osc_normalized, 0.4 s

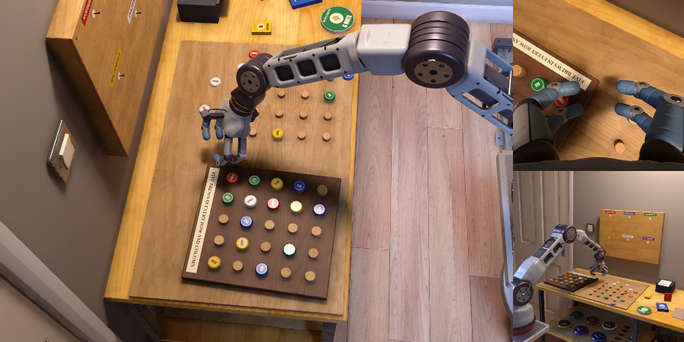R 1081 -30 71, 43 25 -87, 50 -87 -1, 46, tips 18 -31 131, 18 31 130, -18 31 130, -18 -31 130. Base. Camera 821 720 1370, 11 -47 -88, -99 -11 -6

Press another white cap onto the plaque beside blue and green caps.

[0.033, -0.586, -0.020, -0.007, -0.001, -0.170, 0.27, 0.000, 0.000, 0.000, 0.000, 0.000, 0.000, 0.000, 0.000, 0.000, 0.000, 0.000, 0.000, 0.000, 0.000, 0.000]
